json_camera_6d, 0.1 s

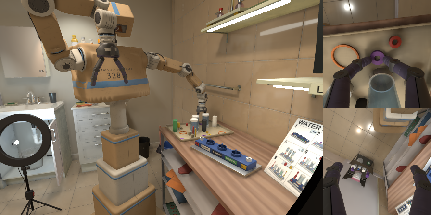R -210 -109 720, 2 98 22, 71 -17 68, 126, tips 0 -74 146, 0 74 147. L 343 131 1500, 2 98 22, 97 -7 22, 20, tips 0 19 146, 0 -18 147. Base. Camera 1286, -2 -98 -22
{"right": {"position": [-0.210, -0.109, 0.720], "rotation": [-0.703, -0.142, 0.697, 0.711, -0.168, 0.682], "gripper": 0.126, "thumb": [0.000, -0.074, 0.146], "index": [0.000, 0.074, 0.147]}, "left": {"position": [0.343, 0.131, 1.500], "rotation": [-0.227, -0.206, 0.952, 0.974, -0.067, 0.218], "gripper": 0.020, "thumb": [0.000, 0.019, 0.146], "index": [0.000, -0.018, 0.147]}, "base": [0.000, 0.000, 0.000]}

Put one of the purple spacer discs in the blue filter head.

{"right": {"position": [-0.210, -0.109, 0.720], "rotation": [-0.702, -0.141, 0.698, 0.711, -0.169, 0.682], "gripper": 0.126, "thumb": [0.000, -0.074, 0.146], "index": [0.000, 0.074, 0.147]}, "left": {"position": [0.343, 0.131, 1.500], "rotation": [-0.227, -0.206, 0.952, 0.974, -0.068, 0.218], "gripper": 0.019, "thumb": [0.000, 0.016, 0.146], "index": [0.000, -0.016, 0.147]}, "base": [0.000, 0.000, 0.000]}
